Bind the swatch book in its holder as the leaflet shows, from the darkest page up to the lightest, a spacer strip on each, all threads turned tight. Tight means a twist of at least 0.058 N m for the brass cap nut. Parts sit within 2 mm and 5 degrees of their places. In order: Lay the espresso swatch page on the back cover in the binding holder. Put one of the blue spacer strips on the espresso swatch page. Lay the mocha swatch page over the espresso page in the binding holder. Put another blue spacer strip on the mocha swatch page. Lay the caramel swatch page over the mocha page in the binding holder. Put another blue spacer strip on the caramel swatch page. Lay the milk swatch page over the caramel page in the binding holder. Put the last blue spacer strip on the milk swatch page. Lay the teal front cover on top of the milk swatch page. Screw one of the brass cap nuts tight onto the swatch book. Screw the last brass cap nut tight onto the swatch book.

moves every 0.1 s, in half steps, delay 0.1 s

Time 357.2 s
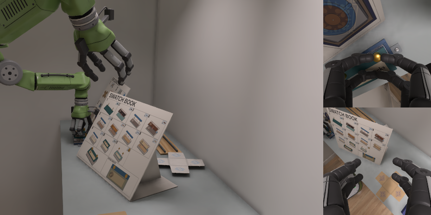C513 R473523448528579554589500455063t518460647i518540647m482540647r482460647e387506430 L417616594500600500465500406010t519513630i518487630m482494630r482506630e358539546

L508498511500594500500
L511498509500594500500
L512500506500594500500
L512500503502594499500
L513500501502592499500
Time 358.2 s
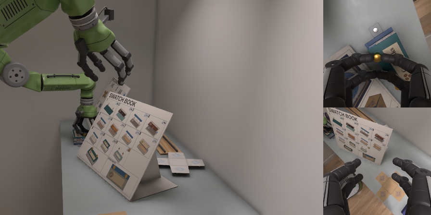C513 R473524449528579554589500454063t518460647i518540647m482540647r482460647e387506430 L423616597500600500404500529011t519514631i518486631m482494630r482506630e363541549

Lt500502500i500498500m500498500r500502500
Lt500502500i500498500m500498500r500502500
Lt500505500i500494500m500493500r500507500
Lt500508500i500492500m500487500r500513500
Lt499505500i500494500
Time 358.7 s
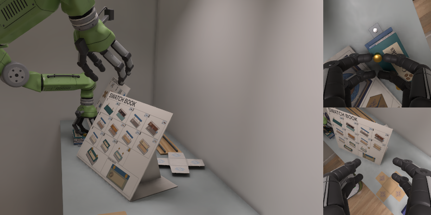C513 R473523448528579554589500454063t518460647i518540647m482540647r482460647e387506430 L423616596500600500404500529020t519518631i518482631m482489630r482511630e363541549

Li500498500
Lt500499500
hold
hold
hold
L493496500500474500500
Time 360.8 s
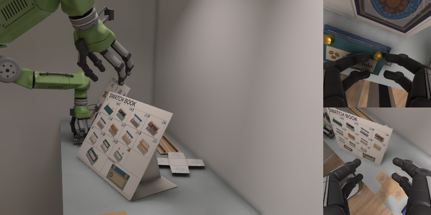C513 R473523448528579554589500454063t518460647i518540647m482540647r482460647e387506430 L418615589500600500568500426027t519521631i518478631m482479630r482521630e357537544

L510502493500412500500
L508502497500432500500t500496500i500503500m500502501r500498501
L504500499502462499500t500494500i500505500m500504501r500496501
L502498499500486500500i500505500m500505500r500495500
Lt500496500i500505500m500505500r500495500
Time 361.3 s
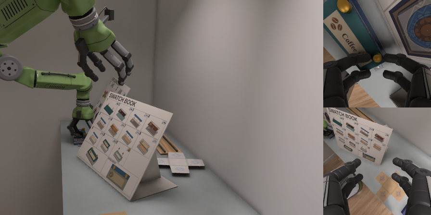C513 R473524448528579554589500454063t518460647i518540647m482540647r482460647e387506430 L420616588500600500598500478019t519517631i518481631m482481631r482519631e359535545

Li500505500m500505500r500495500
L497500500t500498500i500505500m500505500r500495500
Lt500502500i500501500m500505500r500495500
Lm500505500r500495500
Li500499500m500505500r500495500
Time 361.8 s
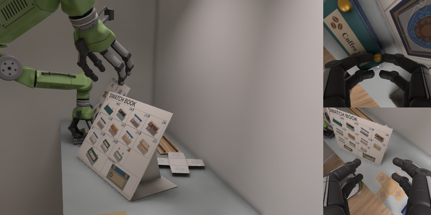C513 R473523448528579554589500454063t518460647i518540647m482540647r482460647e387506430 L420616588500600500598500479014t519516631i518486631m482488631r482512631e359534545

Lm500505500r500495500
Lm500505500r500495500
Lt500496498i500505498m500503498r500497498
Lt500493497i500509496m500506496r500494496
Lt500491496i500512494m500509493r500491493
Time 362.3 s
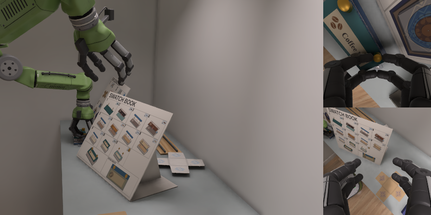C513 R473524448528579554589500454063t518460647i518540647m482540647r482460647e387506430 L420616588500600500598500479013t519515630i518486631m482493631r482507631e359535545

Lm500508495r500492495
Lm500508495r500492495
hold
hold
hold
hold
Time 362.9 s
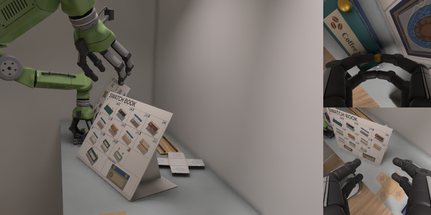C513 R473523448528579554589500454063t518460647i518540647m482540647r482460647e387506430 L420616588500600500598500478010t519513630i518487630m482494630r482506630e359534545

hold
L498500501
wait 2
L496500501502524499500
L491500501500550500500
L488500504500572500500e493512498
Re503502500 L486500508500586500500e493516497
L487500509500592500500
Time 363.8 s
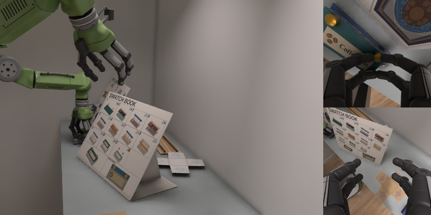C513 R473524448528579554589500455063t518460647i518540647m482540647r482460647e387507430 L419616589500600500581500441010t519513630i518487630m482494630r482506630e358536545

L488500511500592500500
L491502514500594500500
L493502515500594500500
L496500515500594500500
L498500514500594500500
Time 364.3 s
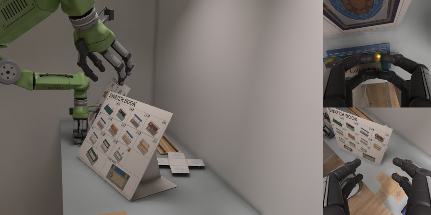C513 R473523448528579554589500454063t518460647i518540647m482540647r482460647e388507430 L417616592501600500508500400010t519513630i518487630m482494630r482506630e357538545

L502500513500594500500
L505500514501594502500
L507500512501594502500
L508500511500594500500
L511500509500594500500
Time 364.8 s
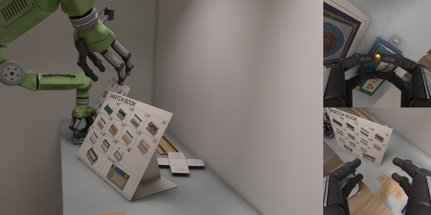C513 R473523448528579554589500454063t518460647i518540647m482540647r482460647e388507430 L418616596500600500428500430010t519513630i518487630m482494630r482506630e359540547

L512500506500594500500
L512500503500594500500
L514500502502592499500
L512500499502580499500
L508500497500560500500t500495498i500507497m500506497r500494497
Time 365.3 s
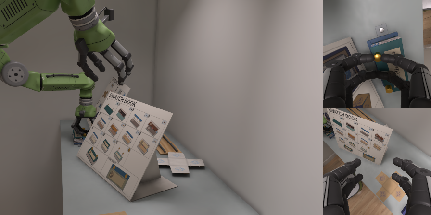C513 R473523448528579554589500454063t518460647i518540647m482540647r482460647e388507430 L422616597500600500400500509010t519513630i518487630m482494630r482506630e362541549

L503500498500534500500t500498499i500503499m500502499r500498499
Lt500501500i500499500m500499500r500501500
Lt500501500
Lt500502500i500498500m500498500r500502500
Lt500502500i500498500m500498500r500502500
Lt500506500i500494500m500493500r500507500
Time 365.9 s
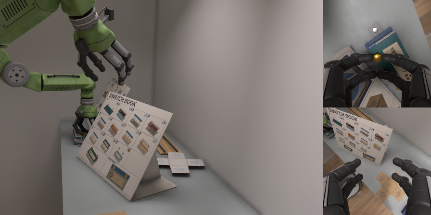C513 R473523448528579554589500454063t518460647i518540647m482540647r482460647e387507430 L423616597500600500404500529015t519516630i518485630m482492630r482508630e363541549

Lt500508500i500492500m500487500r500513500
Lt500505500i500494500
Lt499501500i500498500
hold
hold
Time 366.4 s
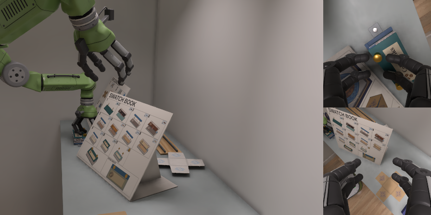C513 R473523448528579554589500454063t518460647i518540647m482540647r482460647e387507430 L423616597500600500404500529027t518522631i518478630m482479630r482521630e363541549

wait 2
L496496501500474500500
L491494501500446500500
L484494502500420500500
L482494499500402500500e488500494
L482496496500396500500
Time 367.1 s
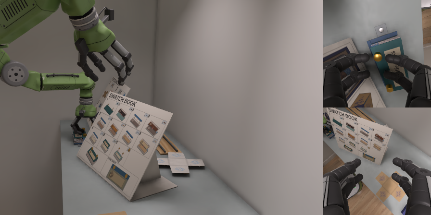C513 R473524449528579554589500454063t518460647i518540647m482540647r482460647e387507430 L421615597500600500400500494027t518522631i518479630m482479630r482521630e362540549

L483498493500394500500
L485500489500394500500
L488500487500394500500
L489498485500394500500
L493498483500394500500
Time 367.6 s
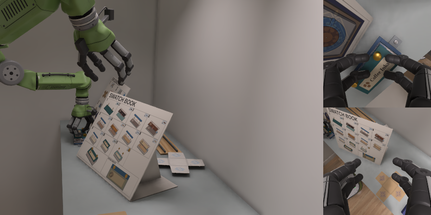C513 R473523448528579554589500454063t518460647i518540647m482540647r482460647e388507430 L417615595500600500449500414027t518522631i518479630m482479630r482521630e358539546

L497500482499396498500
L500500483499396498500
Re502498499 L504500485500394500500e499498496
L507502485500394500500
L509502486500394500500
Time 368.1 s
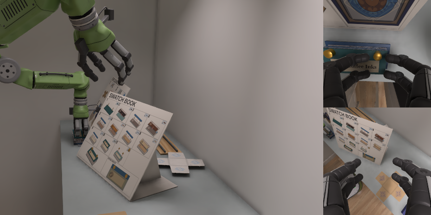C513 R473523448528579554589500455063t518460647i518540647m482540647r482460647e388507430 L417615590500600500543500410027t518522631i518479630m482479630r482521630e357537544

L512502489500396500500
L510502493500412500500
L508502497500432500500t500496500i500503500m500502500r500498500
L504500499499460498500t500494500i500505500m500504500r500496500
hold
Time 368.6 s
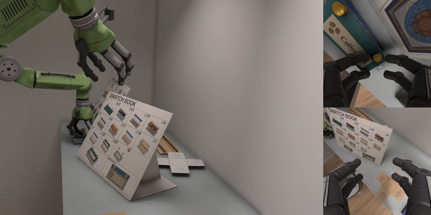C513 R473524448528579554589500454063t518460647i518540647m482540647r482460647e388507430 L420616588500600500596500473026t518521631i518479630m482479630r482521630e359535545

Lt500497500i500505500m500504500r500496500
Lt500498500i500505500m500504500r500496500
Lt500498500i500505500m500504500r500496500
Lt500497500i500505500m500504501r500496501
Lt500502500i500499500m500504501r500496501
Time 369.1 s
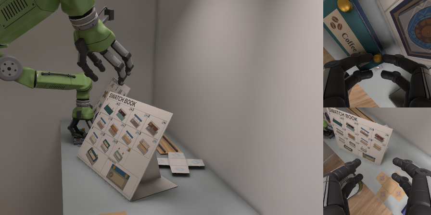C513 R473523448528579554589500454063t518460647i518540647m482540647r482460647e387507430 L420616588500600500598499479013t518515631i518486631m482485630r482515630e359535545

Lm500505500r500495500
Lm500505500r500495500
Lm500505500r500495500
Lm500505500r500495500
Lt500497499i500503499m500502499r500498499
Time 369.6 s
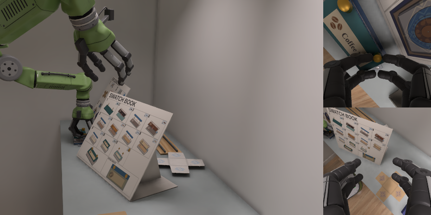C513 R473524448528579554589500454063t518460647i518540647m482540647r482460647e388507430 L420616588500600500598499479016t518517631i518485631m482492631r482508631e359535545

Lt500494498i500507497m500505497r500495497
Lt500492497i500511495m500508494r500492494
Li500510495m500508494
Lt500493497i500510495m500508495r500492495
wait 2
L494500499500522500500
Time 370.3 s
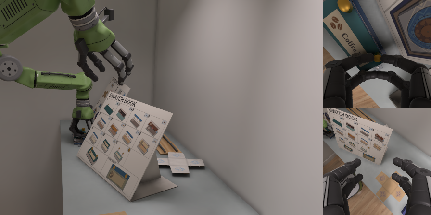C513 R473523448528579554589500454063t518460647i518540647m482540647r482460647e388507430 L420616588501600500598499479010t518513630i518487630m482494630r482506629e359535545

L491500501500548500500
L488500504500570500500
L486500505500582500500
L488500507501588502500
L490500510501590502500
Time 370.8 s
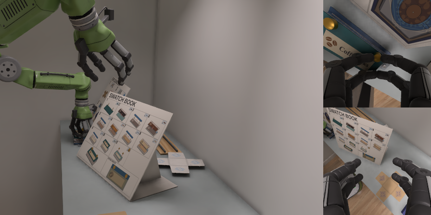C513 R473523448528579554589500454063t518460647i518540647m482540647r482460647e388507430 L418616589500600500578499437010t518513630i518487630m482494630r482506629e357536545

L491500511500592500500
L492500513500592500500
L495500514500590500500
L499500513500590500500
Re502498499 L502500513500590500500e506514505
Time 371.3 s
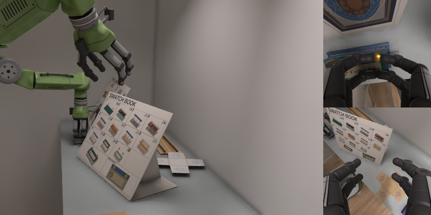C513 R473524448528579554589500454063t518460647i518540647m482540647r482460647e388507430 L417616592500600500504500400010t518513630i518487630m482494630r482506629e357538545

L502500513500588500500
L505502511500576500500
L505502506500558500500
L502502503500532500500
L501502502500512500500
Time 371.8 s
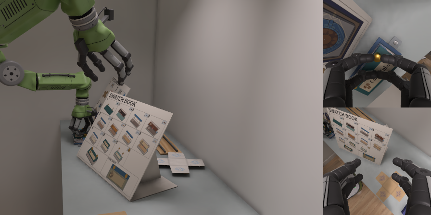C513 R473523448528579554589500454063t518460647i518540647m482540647r482460647e387506430 L418615595500600500437500422009t518513630i518487630m482494630r482506629e359540547

hold
hold
L502502503502532499500
L506502505502560499500
L505502504501546502500
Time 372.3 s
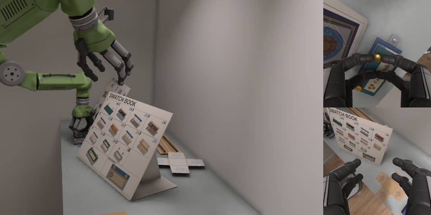C513 R473523448528579554589500454063t518460647i518540647m482540647r482460647e387506430 L418615595501600500426500433009t518513630i518487630m482494630r482506629e359540547

hold
L500502500500502500500
L500502500
L500502500500504500500
L505502504500532500500
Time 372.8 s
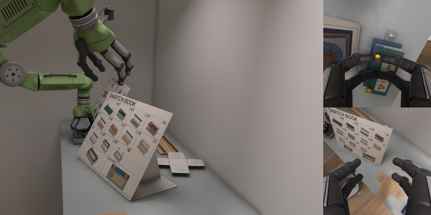C513 R473523448528579554589500454063t518460647i518540647m482540647r482460647e387506430 L419615596500600500414500449010t518513630i518487630m482494630r482506629e360540548

L510502503500556500500
L507502502500544500500
L504502502
L501502502502502499500
hold
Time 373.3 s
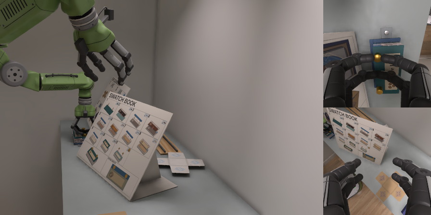C513 R473523448528579554589500454063t518460647i518540647m482540647r482460647e388506430 L420615596500600499403500477010t518513630i518487630m482494630r482506629e361541549

L500502500
L502502499500504500500
L506502501500532500500
L508502501500556500500
L507502500500544500500i500509496
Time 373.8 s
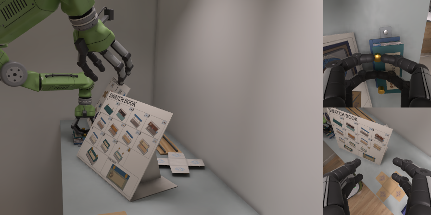C513 R473523448528579554589500454063t518460647i518540647m482540647r482460647e388506430 L421615596500600500401500487010t518513630i518487630m482494630r482506629e361541549

hold
hold
hold
L503502500502522499500
L506502498502540499500
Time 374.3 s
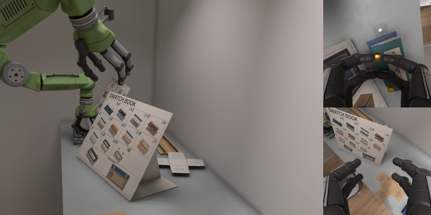C513 R473523448528579554589500454063t518460647i518540647m482540647r482460647e387506430 L422615596500600500400500506010t518513630i518487630m482494630r482506629e362541549

L504502499500530500500
L502502499500512500500
hold
hold
hold
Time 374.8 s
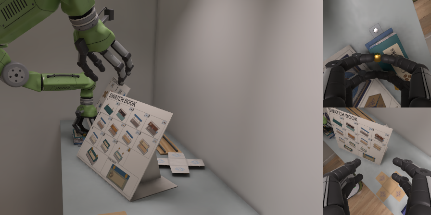C513 R473523448528579554589500454063t518460647i518540647m482540647r482460647e387506430 L422615596500600500404500527010t518513630i518487630m482494630r482506629e362541549

L498500501500500500500
hold
L500500500
hold
Lt500496497i500505498m500505497r500495497
L500502500t500499500i500501500m500501500r500499500
Lt500501500i500499500m500499500r500501500
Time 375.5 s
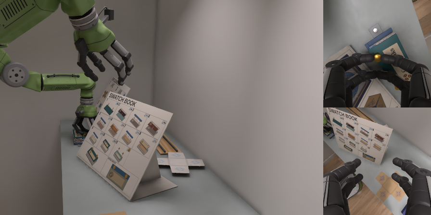C513 R473523448528579554589500454063t518460647i518540647m482540647r482460647e387506430 L422615596500600500404500527010t518513630i518487630m482494630r482506630e362541549

Lt500502500i500498500m500498500r500502500
Lt500503500i500497500m500498499r500502499
Lt500503500i500497500m500497500r500503500
L500500500t500507501i500493500m500490500r500510500
Lt500508501i500492501m500487501r500513501
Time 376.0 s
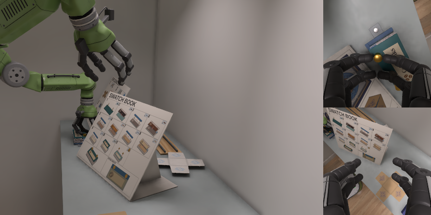C513 R473524449528579554589500454063t518460647i518540647m482540647r482460647e387506430 L423616596500600500404500527017t518517630i518484630m482491630r482509630e363541549

Lt500504500i500495500
hold
hold
Lt500499500
hold
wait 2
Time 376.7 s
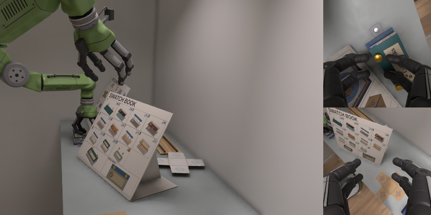C513 R473523449528579554589500454063t518460647i518540647m482540647r482460647e387506430 L423616596500600500404500527027t518522631i518478630m482479631r482521631e363541549

hold
L493496500500470500500
L488494501500440500500
L483496500500414500500
L482496499500396500500
L481498494500388500500
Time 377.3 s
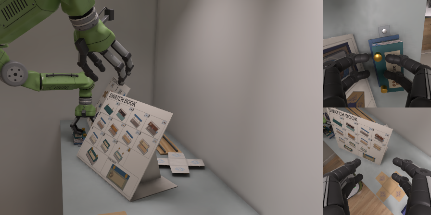C513 R473523449528579554589500454063t518460647i518540647m482540647r482460647e387506430 L420615597500600500402500478027t518522631i518478630m482479631r482521631e361540549

L483500493500386500500
L485502489500386500500
L488502487500390500500
L492502486500406500500
L496502488500426500500t500497500i500502500m500503500r500497500
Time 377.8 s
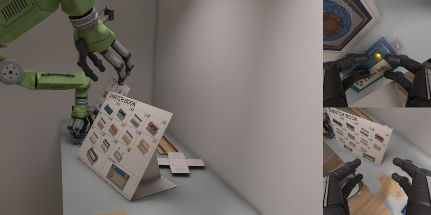C513 R473523448528579554589500454063t518460647i518540647m482540647r482460647e387506430 L417616594500600500475500403027t518522631i518478630m482479631r482521631e358538546

L497502492500458500500t500495500i500505500m500505500r500495500
Lm500505500
Lt500497500i500505500m500505500r500495500
Lt500497500i500505500m500505500r500495500
Li500505500m500505500r500495500
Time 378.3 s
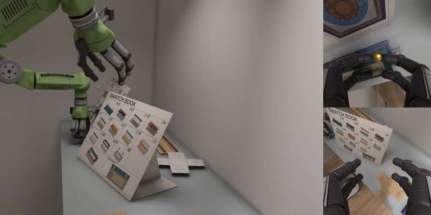C513 R473523448528579554589500454063t518460647i518540647m482540647r482460647e387506430 L417616593500600500494500400017t518517631i518484630m482484631r482516631e358538546

Lt500497500i500505500m500505500r500495500
Lt500502500i500499500m500505500r500495500
Li500499500m500505500r500495500
Lm500505500r500495500
Lm500505500r500495500
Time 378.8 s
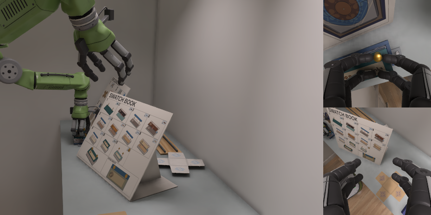C513 R473523448528579554589500454063t518460647i518540647m482540647r482460647e387506430 L417616593500600500494500400016t518517631i518485631m482492631r482509631e358538546

Lt500496499i500504499m500502499r500498499
Lt500493497i500508496m500505496r500495496
Lt500491497i500511495m500509494r500491494
hold
hold
hold
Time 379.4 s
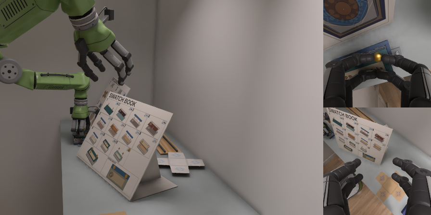C513 R473523448528579554589500454063t518460647i518540647m482540647r482460647e387506430 L417616593500600500493500400010t518514630i518487630m482494630r482506630e358538546

L499498506500532500500
L501500509500560500500
L500500507500546500500
hold
hold
